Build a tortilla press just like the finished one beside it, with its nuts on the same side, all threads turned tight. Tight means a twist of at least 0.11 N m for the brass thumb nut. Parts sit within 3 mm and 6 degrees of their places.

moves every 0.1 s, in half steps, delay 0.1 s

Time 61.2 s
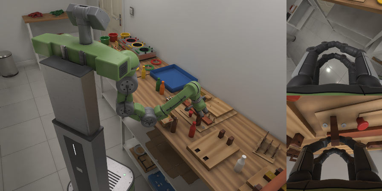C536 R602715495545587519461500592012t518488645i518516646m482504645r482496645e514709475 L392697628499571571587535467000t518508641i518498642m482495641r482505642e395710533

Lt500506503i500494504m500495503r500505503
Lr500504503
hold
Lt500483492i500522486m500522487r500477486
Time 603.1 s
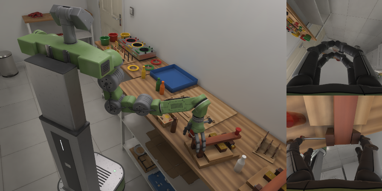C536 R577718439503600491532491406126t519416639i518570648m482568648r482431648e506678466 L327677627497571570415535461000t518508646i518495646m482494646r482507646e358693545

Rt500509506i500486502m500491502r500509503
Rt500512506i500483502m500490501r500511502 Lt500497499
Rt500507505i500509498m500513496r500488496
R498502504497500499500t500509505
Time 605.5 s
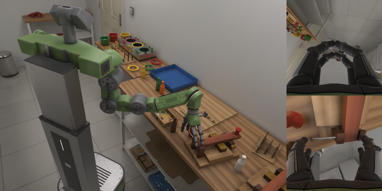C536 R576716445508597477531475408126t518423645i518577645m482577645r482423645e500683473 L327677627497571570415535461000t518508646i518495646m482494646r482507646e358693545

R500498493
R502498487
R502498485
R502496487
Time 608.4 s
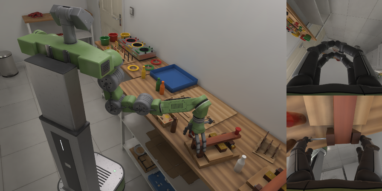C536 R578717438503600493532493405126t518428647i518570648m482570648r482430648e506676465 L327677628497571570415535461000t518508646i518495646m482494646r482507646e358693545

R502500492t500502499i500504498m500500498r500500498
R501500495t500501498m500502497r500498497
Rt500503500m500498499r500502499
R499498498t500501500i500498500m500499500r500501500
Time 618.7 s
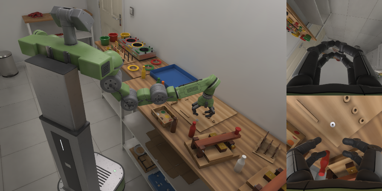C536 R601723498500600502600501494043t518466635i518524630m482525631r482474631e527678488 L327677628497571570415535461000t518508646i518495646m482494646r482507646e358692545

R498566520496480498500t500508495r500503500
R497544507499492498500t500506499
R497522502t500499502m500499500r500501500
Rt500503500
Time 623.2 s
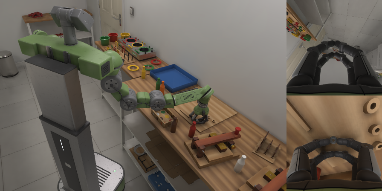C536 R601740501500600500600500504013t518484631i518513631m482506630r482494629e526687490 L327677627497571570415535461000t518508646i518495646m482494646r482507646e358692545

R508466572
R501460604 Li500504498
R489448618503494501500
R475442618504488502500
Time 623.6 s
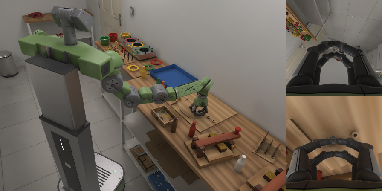C536 R601730524499600500600501507013t518484631i518513631m482506630r482494629e529679500 L327677628496571570415535461000t518508646i518495646m482494646r482507646e358692545

R466440607508472505500
R460442594512454509500 Li500504499
R459446580518444510500
R461452567521438511500
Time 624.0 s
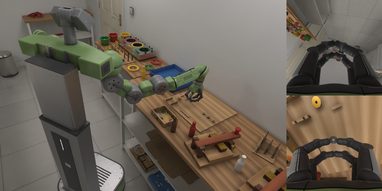C536 R594720543493600507594504535013t518484631i518513631m482506630r482494629e528669508 L327677628497571570415535461000t518508646i518495646m482494646r482507646e358692545

R461458556522436510500
R462460550524438509500
R461462544526438508500
R462462541529438506500
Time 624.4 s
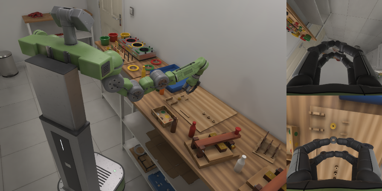C536 R586712554481597517567500574013t518484631i518513631m482506630r482494629e528663511 L327677628497571570415535461000t518508646i518495646m482494646r482507646e358692545

R463466536530440503500
R464468533532440502500
R462470530532440499500
R463470527534442498500
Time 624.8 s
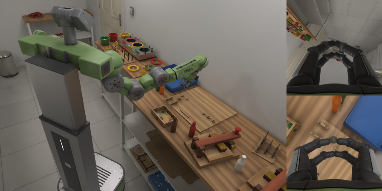C536 R578705562470591528528481594013t518484631i518513631m482506630r482494629e528660512 L327677628497571570415535461000t518508646i518495646m482494646r482507646e358692545

R462470525536444497500
R463470524537446496500 Li500503498
R462472523541446494500
R463474520542446492500
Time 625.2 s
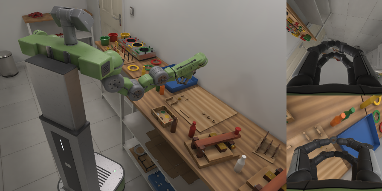C536 R570699568459583538489454588013t518484631i518513631m482506630r482494629e527659512 L327677628497571570415535461000t518508646i518495646m482494646r482507646e358692545

R462474518542448492500
R462474518543450491500
R463474515547452488500
R462474514547454486500
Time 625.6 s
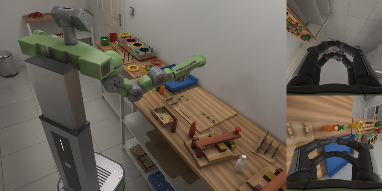C536 R562693573450573546455433559013t518484631i518513631m482506630r482494629e525660511 L327677628497571570415535461000t518508646i518495646m482494646r482507646e358692545

R461476512547456486500
R461476512549456485500
R462478511551458484500
R461478509553460483500
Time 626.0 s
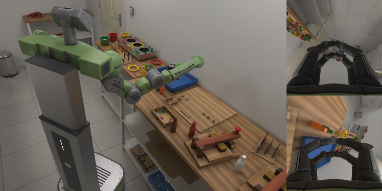C536 R554688576442562553434426514013t518484631i518513631m482506630r482494629e522664509 L327677628497571570415535461000t518508646i518495646m482494646r482507646e358692545

R462478506553464483500
R461478505554466482500
R460480503555468479500
R460482503555468479500e482524492
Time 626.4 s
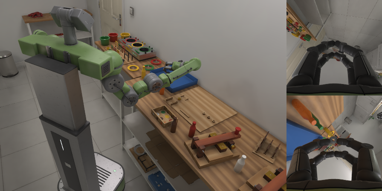C536 R545683578436548560426440468013t518484631i518513631m482506630r482494629e518671508 L327677628497571570415535461000t518508646i518495646m482494646r482507646e358692545

R462480502557470478500e482524492
R461482500558474477500e478528490
R459486497558478477500
R459482494560478476500
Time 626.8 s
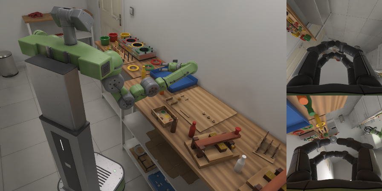C536 R537679578431534564428474435013t518484631i518513631m482506630r482494629e513678505 L327677628497571570415535461000t518508646i518495646m482494646r482507646e358692545

R458486492560480476500 Li500504499
R457488491560484476500
R456492484559486474500e466544483
R457496479557488475500
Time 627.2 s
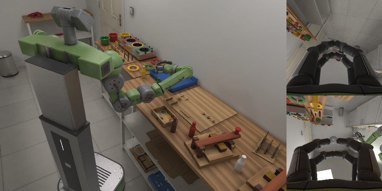C536 R528676576428518567436519425013t518484631i518513631m482506630r482494629e507688502 L327677628497571570415535461000t518508646i518495646m482494646r482507646e358692545

R462502476544492481500
R471508475526496489500
R485506483513498495500
R496502493504498500500
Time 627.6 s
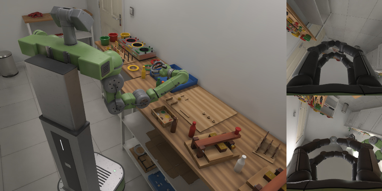C536 R522677572427510567442542431013t518484631i518513631m482506630r482494629e501694499 L327677628497571570415535461000t518508646i518495646m482494646r482507646e358692545

R499500498
hold
hold
hold
hold
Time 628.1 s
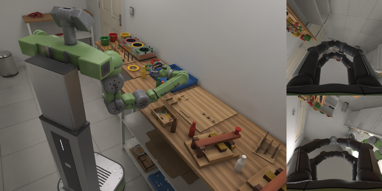C536 R522677572426510567442542430013t518484631i518513631m482506630r482494629e501694499 L327677628497571570415535461000t518508646i518495646m482494646r482507646e358692545

hold
hold
R501500497
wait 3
B499497498
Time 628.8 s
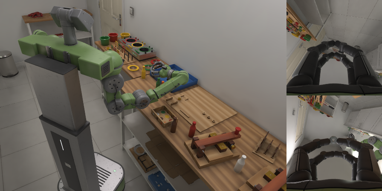C536 R522677572426510567442542430013t518484631i518513631m482506630r482494629e502694499 L327677628497571570415535461000t518508646i518495646m482494646r482507646e358692545

B496491492
B492482484
B487472475
B483463467
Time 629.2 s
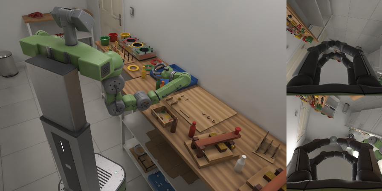C536 R529677562429510570439542433013t518484631i518513631m482506630r482494629e507694489 L337678626500571570414535464000t518508646i518495646m482494646r482507646e366692541

B479456460
B475450454
R498498497 B472445449
B471442446
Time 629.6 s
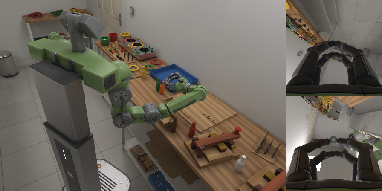C536 R553677525439510579431542441013t518484631i518513631m482506630r482494629e520694456 L371677614509571570409535476000t518508646i518495646m482494646r482507646e387692527

Li500503498 B470440444
B469439443
B469440444
B471442446
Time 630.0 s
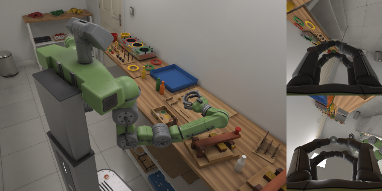C536 R574677476453510588422542454013t518484631i518513631m482506630r482494629e530694414 L410677594521571567407535492000t518508646i518495646m482494646r482507646e411692506

B473446450
B476451455
B479458461
B484466468
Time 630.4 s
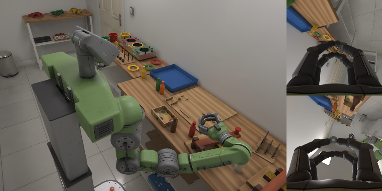C536 R585677433466509594416542465013t518484631i518513631m482506630r482494629e532694379 L438676573530571564406535505000t518508646i518495646m482494646r482507646e427692486

B488474476
B492483485
B497493493
hold
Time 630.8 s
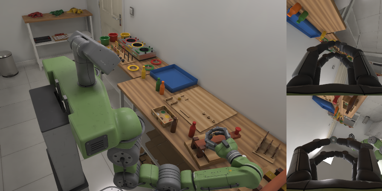C536 R587677417471509595414542470013t518484631i518513631m482506630r482494629e532694366 L448676564533571563407535509000t518508646i518495646m482494646r482507646e432692478

hold
hold
hold
hold
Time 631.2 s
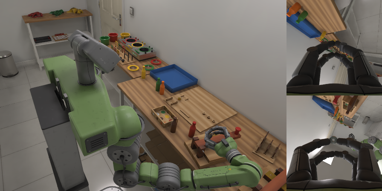C536 R587677419471510595415542469013t518484631i518513631m482506630r482494629e532694366 L448677566533571562407535509000t518508646i518495646m482494646r482507646e432692478

hold
hold
hold
hold
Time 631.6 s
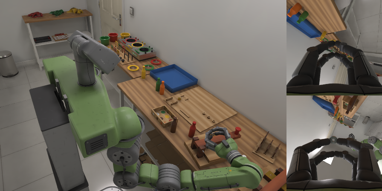C536 R587677418471510595415542469013t518484631i518513631m482506630r482494629e532694366 L448677565533571562407535509000t518508646i518495646m482494646r482507646e433692478

R500500496 L520500509m500503498
R503508489 L546500519t500501500i500500499m500500499r500500499
R504544491 L581502526t500506500i500493500m500493500r500506500
R504584495 L609504526t500509501i500488501m500489501r500511501
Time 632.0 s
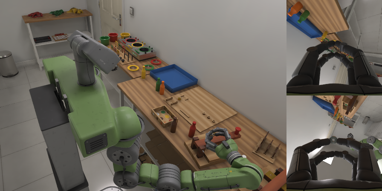C536 R588681417471510595415542469013t518484631i518513631m482506630r482494629e532695365 L457677569533571562407535509000t518510646i518493645m482492645r482508646e436692482

R501608502 L624508521t500508501m500489501r500510501
R497608507 L628508512m500493501
R493596509 L629508502497500499500m500498500r500502500
R493578509499500498500 L629508490496498500500
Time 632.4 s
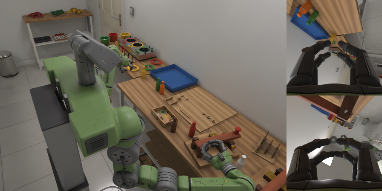C536 R587706418471509595415542469013t518484631i518513631m482506630r482494629e529703366 L488680572532572561407535508019t518517647i518483647m482483647r482518647e447692486

R495556508 L629510482494498501500
R496536505 L629510474491498501500
R497518502 L627512466489498502500
L623512457488496503500
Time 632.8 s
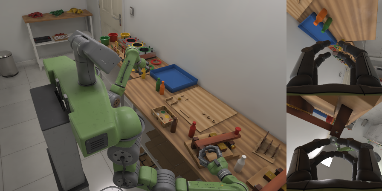C536 R587713420471510595415542469013t518484631i518513631m482506630r482494629e529706367 L513682568530577557406533504019t518517647i518483647m482483646r482518647e460687487

L618512448487496501500
L613512440485496502500
L608512431483496503500
L605512426483496503500
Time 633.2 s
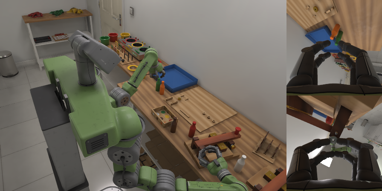C536 R587713420471510595415542469013t518484631i518513631m482506630r482494629e528706367 L538685555525583549405531497019t518517647i518483647m482483646r482518647e474680485

L600514417483496503500
L594516411481494504500
L586516407481494504500
L581514401481494504500
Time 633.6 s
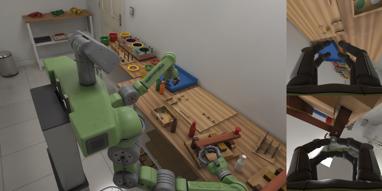C536 R587713419471510595415542469013t518484631i518513631m482506630r482494629e528706367 L559689536520590539404526489019t518517647i518483647m482483646r482518647e486671481

Rt500504498i500492495 L572516394480494505500
L565518391481494507500
L558520386481494507500
L550520384481494504500
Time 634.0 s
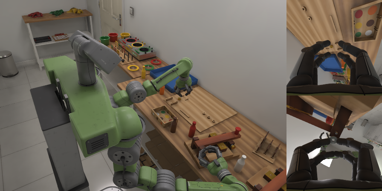C536 R587713419471510595415542469013t518484631i518513630m482506630r482494629e528706367 L575694509512596526404518480019t518517647i518483647m482483646r482518647e496661473

L540520380481494504500
L535522379481494507500
L526524375481494507500
L515526377481494507500
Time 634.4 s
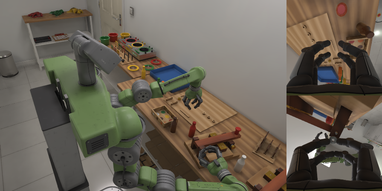C536 R587713419471510595415542469013t518483632i518513630m482506630r482494629e528706367 L582700482506599513404510473019t518517647i518483647m482483646r482518647e503654465

L505530376482494506500
Rt500505497i500493497 L497534381484494507500
L486538394485494506500
L479536415489494504500
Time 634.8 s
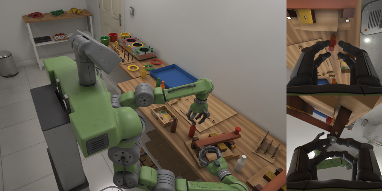C536 R587713419471510595415542469013t518483632i518513630m482506630r482494629e528706367 L582706460501600504405502468019t518517647i518483647m482483646r482518647e505656456

L475532443492498502500
L479522468
L486512488497500499500
hold
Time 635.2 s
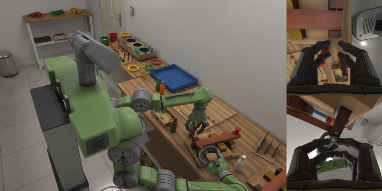C536 R587713419471510595415542469013t518484631i518513630m482506630r482494629e528706367 L579711451500600501406501467019t518517647i518483647m482483646r482518647e502660452

hold
hold
hold
hold
hold
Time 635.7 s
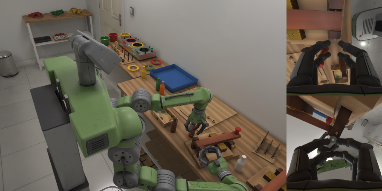C536 R587713419471510595415542469013t518484631i518513630m482506630r482494629e528706367 L579712451500600500406500467019t518517647i518483647m482483646r482518647e502660453

R497498502
R495498503 L493500504
Le512546500
Le514546501
Le516544500
